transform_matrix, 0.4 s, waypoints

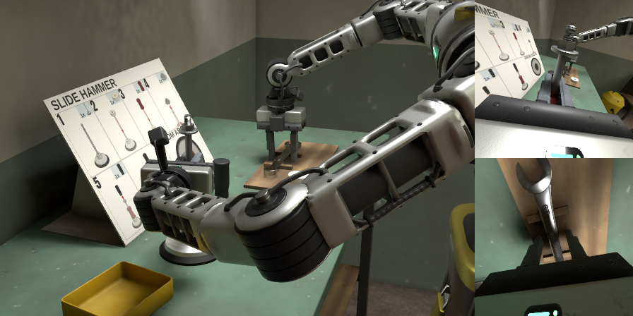R 413 -473 24, -6 -2 -100, -99 12 5, 45. L 501 -24 168, 8 -100 -1, -100 -8 0, 12. Base. Camera 176 963 546, 22 -91 -34, -97 -24 -1
right matrix: -0.119 -0.991 -0.056 0.413 -0.993 0.120 -0.015 -0.473 0.022 0.054 -0.998 0.024; gripper: 0.045
left matrix: -0.002 -0.997 0.076 0.501 -0.013 -0.076 -0.997 -0.024 1.000 -0.003 -0.013 0.168; gripper: 0.012
base: 0.000 0.000 0.000

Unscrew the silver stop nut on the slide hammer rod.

right matrix: -0.116 -0.991 -0.060 0.414 -0.993 0.117 -0.016 -0.472 0.022 0.058 -0.998 0.049
left matrix: 0.004 -0.997 0.078 0.500 -0.035 -0.078 -0.996 -0.022 0.999 0.001 -0.035 0.154; gripper: 0.000
